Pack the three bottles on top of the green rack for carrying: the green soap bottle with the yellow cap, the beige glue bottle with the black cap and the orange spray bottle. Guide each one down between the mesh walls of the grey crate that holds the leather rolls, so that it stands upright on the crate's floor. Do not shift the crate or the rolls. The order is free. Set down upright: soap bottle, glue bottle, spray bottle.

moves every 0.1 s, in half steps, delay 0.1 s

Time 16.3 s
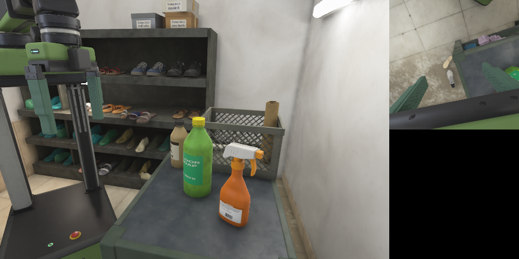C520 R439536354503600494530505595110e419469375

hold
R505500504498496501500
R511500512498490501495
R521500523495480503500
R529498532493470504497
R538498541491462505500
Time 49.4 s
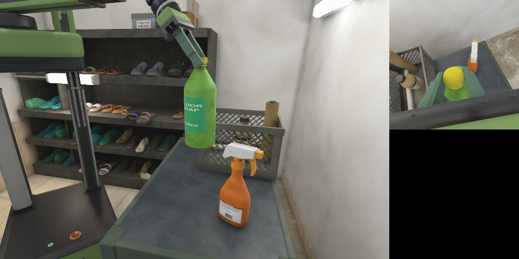C520 R505506398556580478463500407036e445453422

R497434499e499440498
R498442501e504440498
R498452501e505450497
R498468501
hold
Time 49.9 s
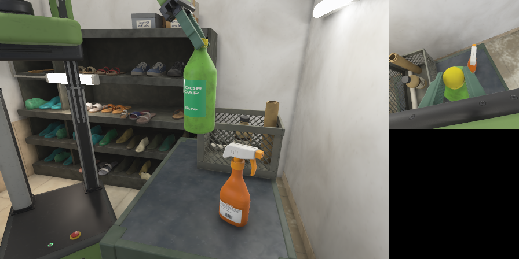C520 R505495398554581479463500407036e446441421

hold
hold
R507498512500498500500
R515498528500494500500
R529498550500490500500
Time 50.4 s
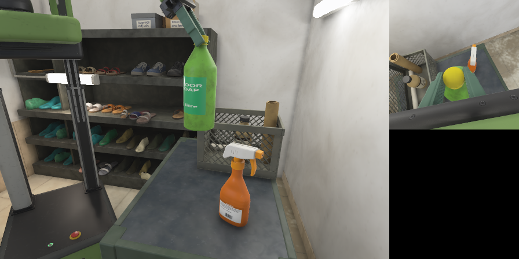C520 R506494398554581479464500407036e446439421

R539498568500488500500
R548496588502484499500
R554496603502482499500
R558496614501480497500
R556498620501480497500
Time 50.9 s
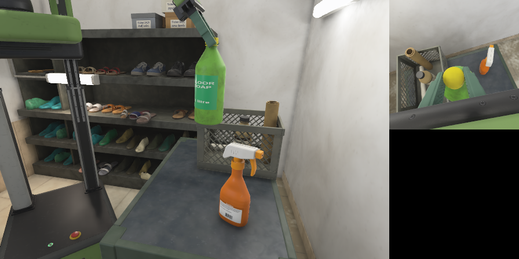C520 R515494414555582484473500404036e453439430

R553498622501480497500
R548498617500480500500
R540498606500482500500
R531498590500486500500
R521498568502490499500
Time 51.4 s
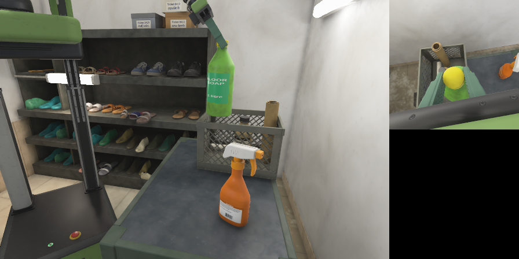C520 R526494438557581491486500401036e462439446

R514498547502492499500
R506498528
hold
hold
hold
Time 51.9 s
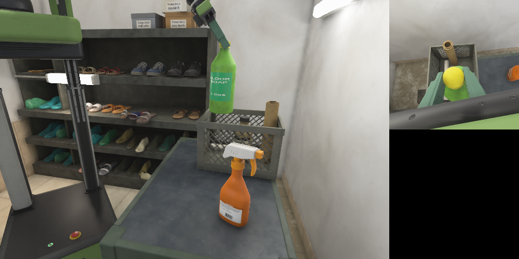C520 R528494446558581495490500400036e464439452

hold
hold
hold
hold
hold
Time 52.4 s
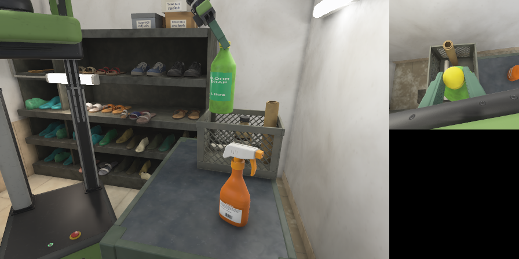C520 R528494446558581495490500400036e464439452

R498500501
R498508501e496512502
R498520501e496524502
R497532499e498538501
R499546498e501546502
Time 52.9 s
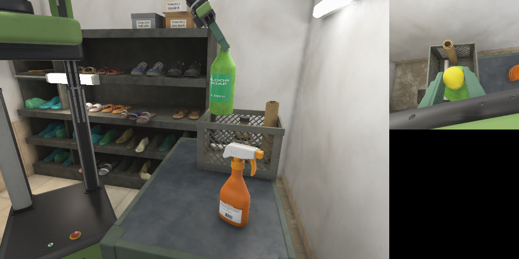C520 R528496446558581495490500400036e464440452

R499558498e504554500
R497568499e507558501
R498568501e505560502
R498568501499500498500e505560502
R498564501e501560502
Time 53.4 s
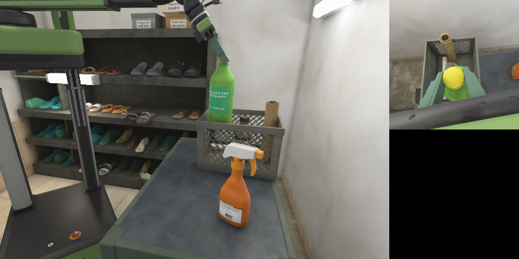C520 R528508446557582495490500400036e465451452

R497562499e498560501
R497564499e500560500
R497564499e500560500
R498564501e500560500
R498562501e500560500
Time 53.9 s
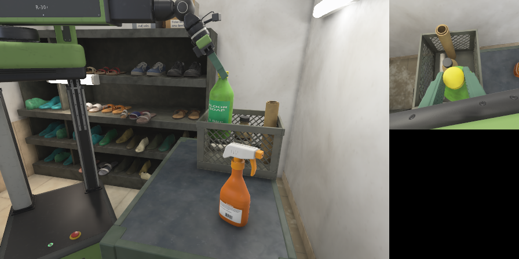C520 R528520446556582494490500400036e465464452

R498564501e500560500
R497564499e500560500
R497564499e500560500
R497562499e500560500
R498564501e500560500
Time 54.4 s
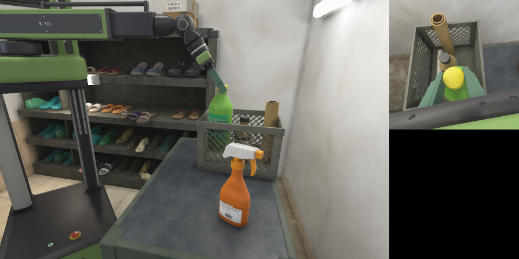C520 R528533446556582494490500400036e465476452

R498564501e500560500
R498560501e498560501
R498550501e491560500
R497538499e491546500
R497522499e497530499
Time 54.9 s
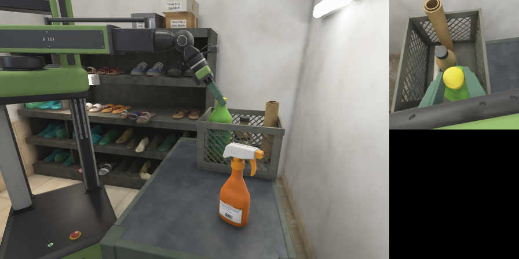C520 R528544446557582494490500400036e465488452

Re500514500
hold
hold
hold
hold
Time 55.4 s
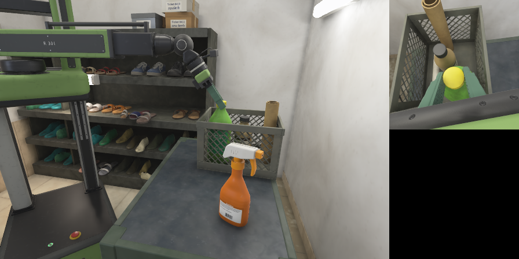C520 R528547446558582494490500400036e464492452

R500500500
R500504500e498508501
R498506501e500510500
R498508501e496514500
R498508501e496514500
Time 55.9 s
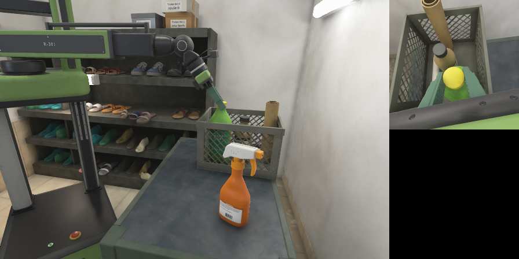C520 R528547446558582494490500400036e465492452

R498510501e496514500
R497510499e500514500
R498496501e496500500
R502494499e502496499
Re506494499
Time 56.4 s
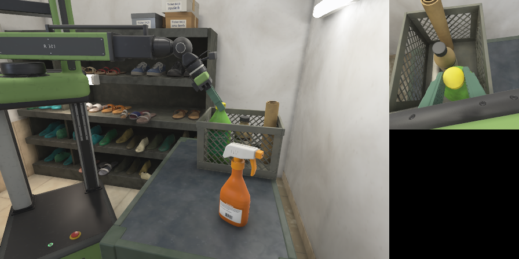C520 R528548446558581494490500400036e464494452

hold
hold
hold
R498502501500500500521
hold
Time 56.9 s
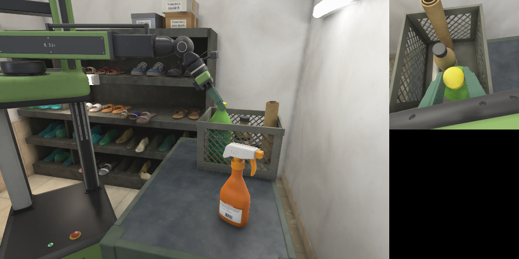C520 R528548446558581494490500400039e465493452

hold
hold
hold
hold
hold
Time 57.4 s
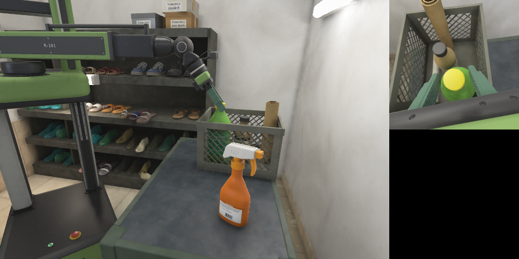C520 R528548446558582494490500400057e465494452

hold
R502500499
hold
hold
hold
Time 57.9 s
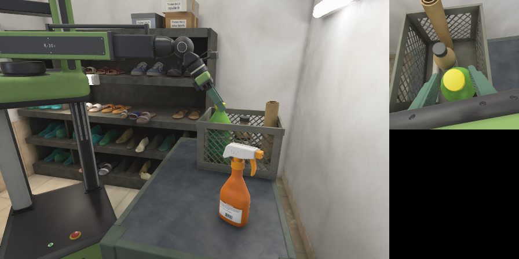C520 R528548446558582494490500400057e465494452

R500498500
R500488500e497490499
R500472500e497474499
R500454500e497456499
R500442500e496446500
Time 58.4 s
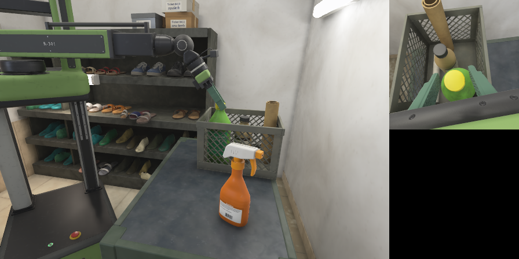C520 R528546446558581494490500400057e465492452

R500438500e497442499
R500446500e500448500
R500464500500500500500e500464500
hold
hold
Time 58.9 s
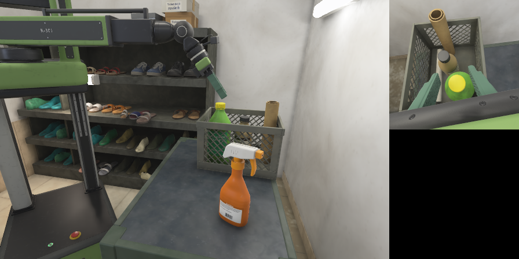C520 R528536446558581494490500400057e465481452

hold
R504498477500504500503
R506498453499510498505
R511498419499518498500
R513498395499524498503
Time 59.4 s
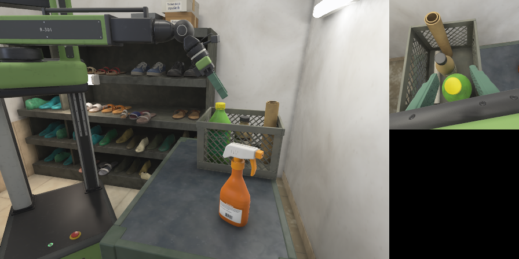C520 R529535442558581492487500401062e465481450

R511496373501528497500
R509496358501530497500
R504496352499532498500
R500496350499534498504
R495496348498534496500
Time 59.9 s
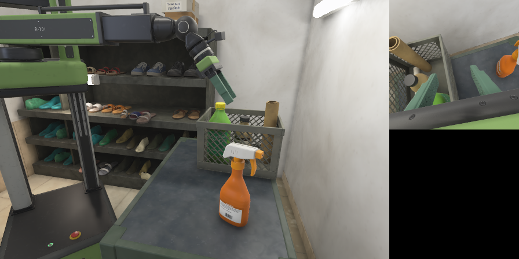C520 R531535415556580481468500405070e468481435

R490494348498534496500
R484494349496532497500
R481496353497532499500
R479496366497530499500
R479496382499526498500
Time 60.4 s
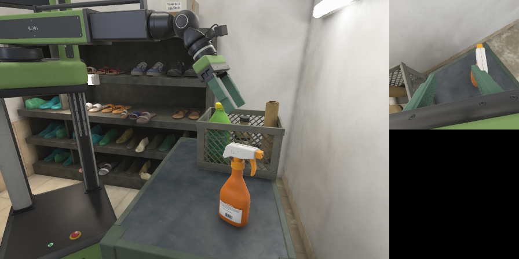C520 R528534384552579468447501415069e470481416

R480496409499520498500
R484496433497514499500
R490498460
hold
R499500494500502500500
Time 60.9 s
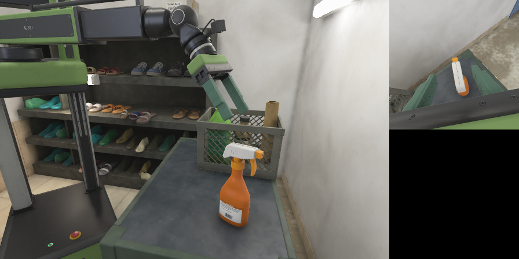C520 R525534369548579462438500422069e470481405

hold
R500500500
hold
R501504502
R500514500e501516502
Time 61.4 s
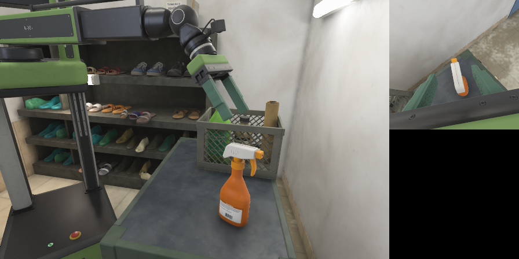C520 R525534368548579461437500422069e470481404

R500532500e501532502
R500550500e504546498
R500566500e507556496
R500572500e509558495
R500570500e505560497
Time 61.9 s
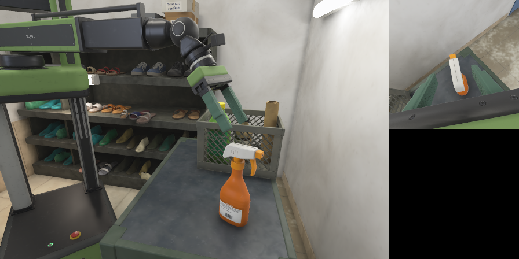C520 R525542368548579462437500422069e470487404

R500568500e504560498
R500566500e502560499
R500564500e500560500
R502554499e496560505
R500538500e496544505
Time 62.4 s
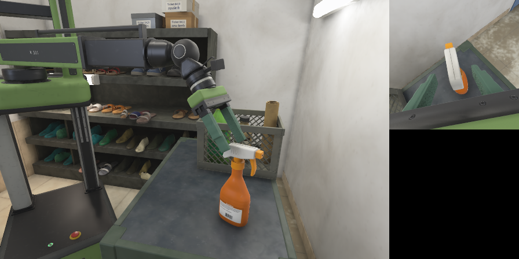C520 R525554368547580462437500422069e471500404

hold
hold
R500500500
hold
hold
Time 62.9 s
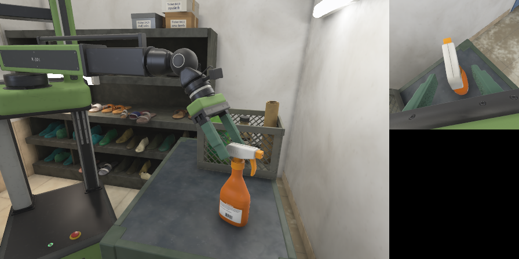C520 R525558368548579461437500422069e470505404

R506500494500500500491
R514500488500500500482
R520500482
R523500480500500500491
R520498482
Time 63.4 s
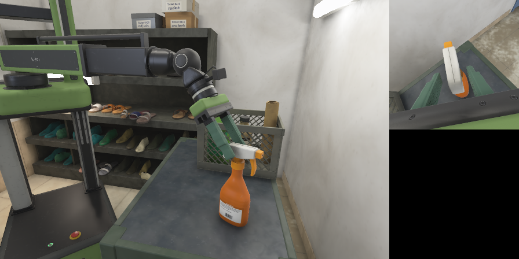C520 R527558367548579461437500422045e472505403

R517498486
hold
hold
hold
R499500498500500500460
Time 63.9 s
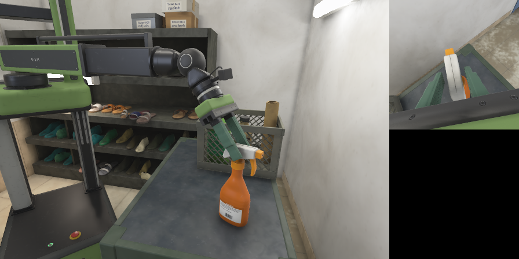C520 R530558365548579461437500422042e475505401

R500500500500500500460
R500500500500500500467
hold
hold
hold
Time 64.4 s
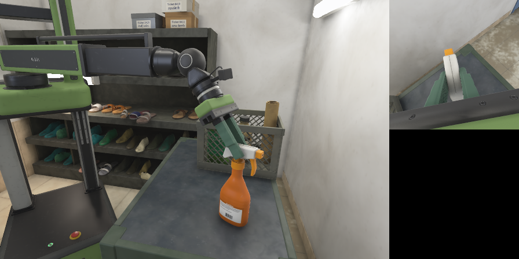C520 R530558364548579461437500422024e475505401

R500498500
R500490500e502490499
R500478500e502478499
R500464500e502464499
R500450500e498454501
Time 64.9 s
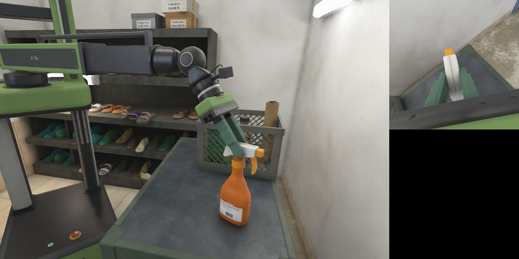C520 R530556364548579461437500422024e475504401

R498438501e496446505
R498426501e492442507
R498422501e490440507
R498428501e496440505
R500430500e496440502
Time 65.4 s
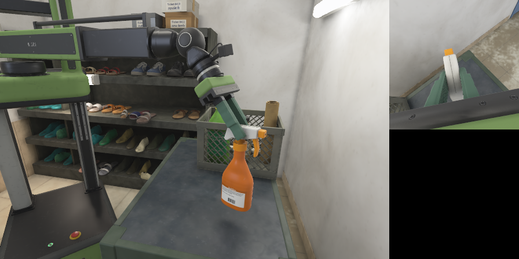C520 R530544364549577460437500422024e474493401

R500432500e498440501
R500432500e498440501
R498432501e498440501
R498430501e496440502
R498430501e496440502
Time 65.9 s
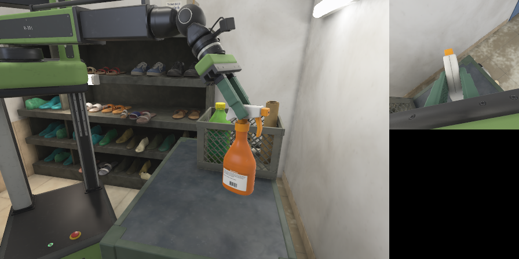C520 R530532364549577460437500422024e474481401

R498430501e498440501
R498430501e498440501
R500432500e498440501
R500432500e500440500
R500432500e498440501
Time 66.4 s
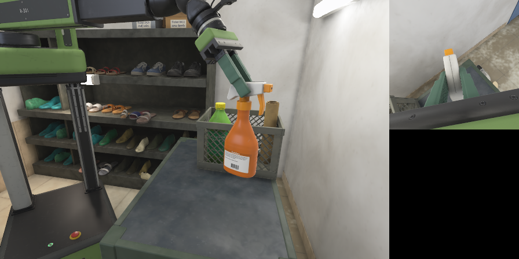C520 R530519364549577460437500422024e474468401

R498432501e498440501
R497430499e496440502
R498434501e498440501
R498442501e504440498
R498454501e505450497
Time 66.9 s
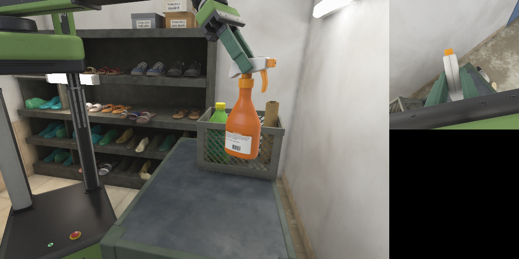C520 R530507364549578461437500422024e474456401

R500466500e505466497
Re502484499
hold
R498498501
hold
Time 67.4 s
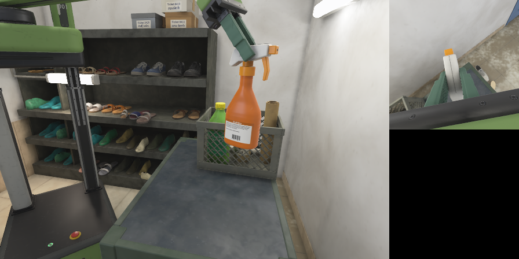C520 R530502364548579461437500422024e475449401

hold
R507498512500496500500
R519498526500492500500
R534498545500484500500
R546498564500478500500
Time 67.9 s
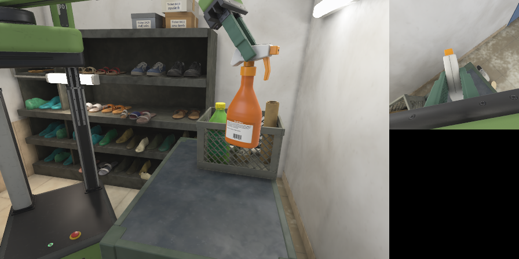C520 R532502367549579463439500421024e476449401

R555498584500470500500
R563498600500466500500
R565498611499462498500
R566498617499462498500
R561498617499462498500
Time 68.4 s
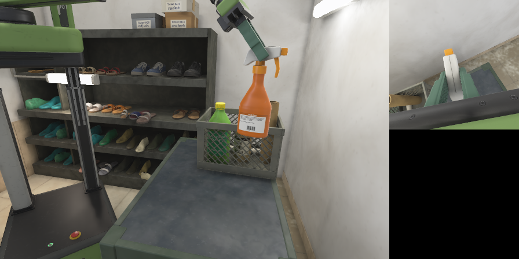C520 R544502385556579474458500409024e482449410

R559498621500462500500
R553498622500462500500
R549498624500460500500
R545498624502462499500
R540498619502462499500
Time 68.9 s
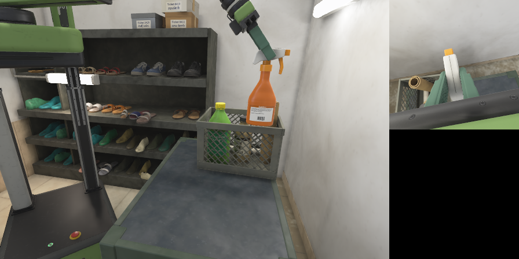C520 R556502410561579490484500401024e490449422

R532498608500466500500
R525498591499472498500
R518498570499480498500
R512498551500486500500
R505498527500492500500
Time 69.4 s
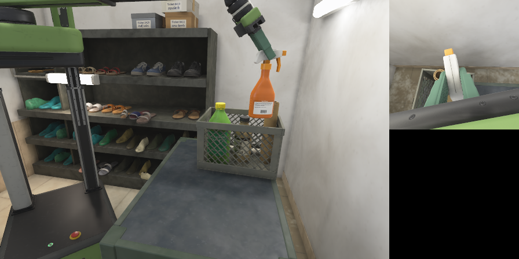C520 R562502429562579502504500400024e495449432

R500498513
hold
hold
hold
hold
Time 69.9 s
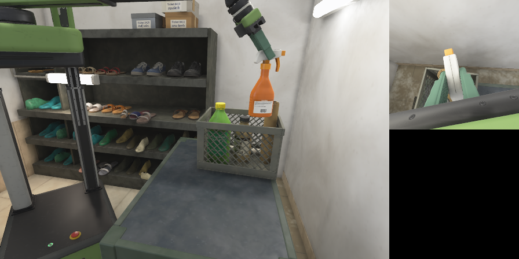C520 R562502432562579504507500400024e496449434

R500504500e499508498
R500514500e499518498
R498526501e499530498
R497540499e499540498
R497552499e502550499
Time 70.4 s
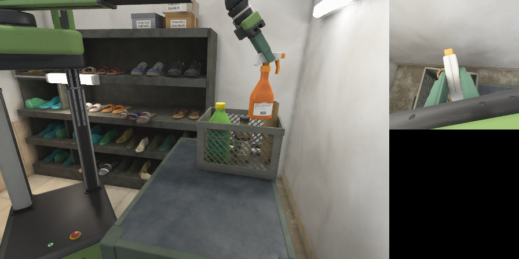C520 R562504432562579504507500400024e496451434

R497566499e506556499
R500568500e506558499
R500566500e504560500
R500566500e504560498
R498564501e502560499
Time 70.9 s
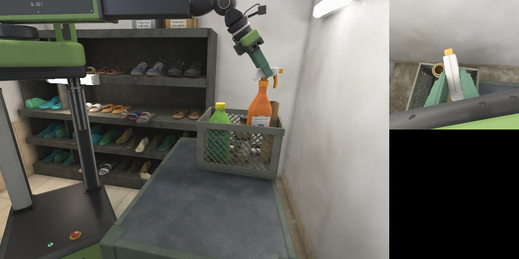C520 R562517432561579504507500400024e497462434

R498564501e499560498
R498562501e499560498
R498564501e501560497
R497564499e501560497
R497564499e501560497
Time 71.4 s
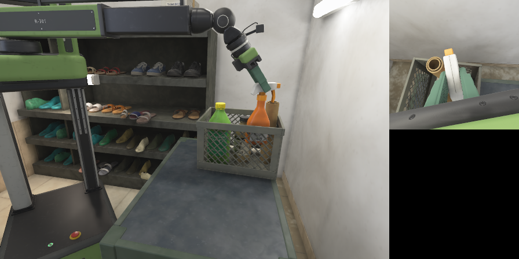C520 R562529432561579504507500400024e497475434

R499564498e501560497
R500564500e502560499
R500562500e502560499
R498564501e502560499
R498564501e499560498
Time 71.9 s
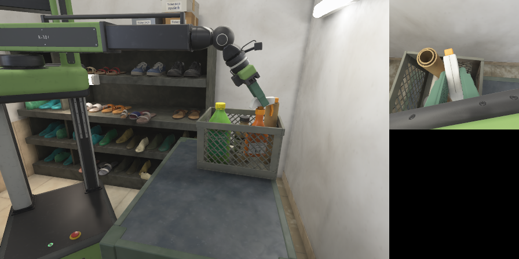C520 R562542432561579504507500400024e497487434

R498562501e499560498
R498556501e495560498
R497544499e492552498
R497530499e494536497
Re499518498
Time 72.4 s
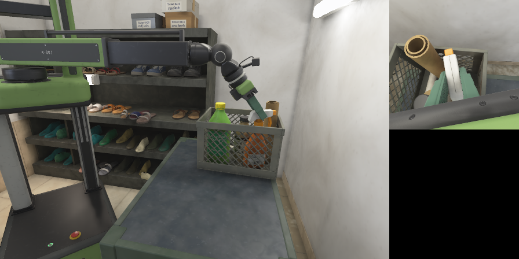C520 R562553432562579504507500400024e496499434

hold
hold
hold
hold
hold
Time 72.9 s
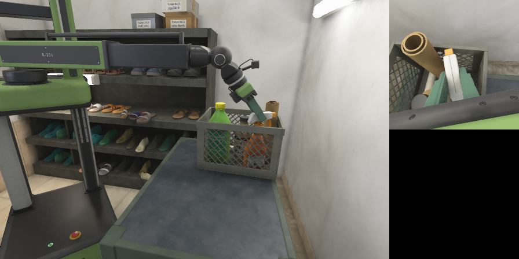C520 R562554432562579504507500400024e496501434

R500502500
R500504500
R500506500e497510499
R498508501e499512498
R497510499e499514498
